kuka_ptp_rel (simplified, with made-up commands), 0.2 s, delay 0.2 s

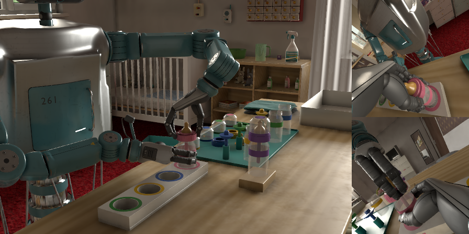R joints 44 2 -82 92 -30 -38 148, 420 235 874, 7 96 -26, 100 -7 0, 48, tips 15 16 124, 21 78 125, 4 79 125. L joints 102 54 -100 97 128 -84 -94, 419 237 934, 0 0 -100, 67 74 0, 50, tips 17 -12 124, 21 -78 125, 4 -77 125. Torso joints 263. Base. Camera 1260 -578 1291, -71 66 -25, 68 73 -1

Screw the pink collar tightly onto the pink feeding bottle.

R: PTP_REL {A1 -0.09, A2 -0.01, A3 0.02, A4 -0.17, A5 -0.13, A6 0.16, A7 0.11}
R: GRIP(32.8)
L: PTP_REL {A1 0.56, A2 -5.67, A3 -1.37, A4 -1.26, A5 -4.05, A6 -8.01, A7 -14.32}
L: GRIP(35.5)
